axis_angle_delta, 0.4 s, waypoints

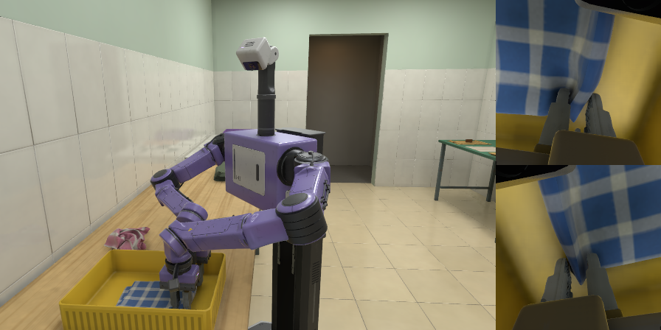R 377 70 30, 0 0 -100, 75 -66 0, 20. L 463 171 30, 0 0 -100, -75 66 0, 21. Base. Camera 730 892 616, -54 -80 -24, -83 56 -1

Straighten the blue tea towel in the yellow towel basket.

right position: -0.8 0.6 -0.1; rotation: -0.01 0.02 1.00 0.7; gripper: 3.2
left position: -0.9 0.8 -0.1; rotation: 0.13 -0.03 0.99 0.5; gripper: 3.3
base: 0.0 0.0 0.0
